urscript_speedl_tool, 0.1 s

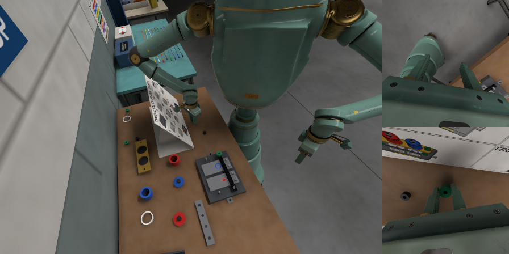R -61 778 714, 0 100 0, -60 0 80, 25. L 393 664 383, 0 100 1, -72 0 -69, 66. Base. Camera 806, -7 76 65, 100 10 0

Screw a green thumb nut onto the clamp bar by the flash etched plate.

speedl(in_tool([0.039, -0.107, -0.142, 0.01, -0.01, -1.57]), a=5) # right
rq_move(253) # right
speedl(in_tool([0.000, 0.000, 0.000, 0.00, 0.00, 0.00]), a=5) # left
rq_move(103) # left
set_base([0.000, 0.000, 0.00])
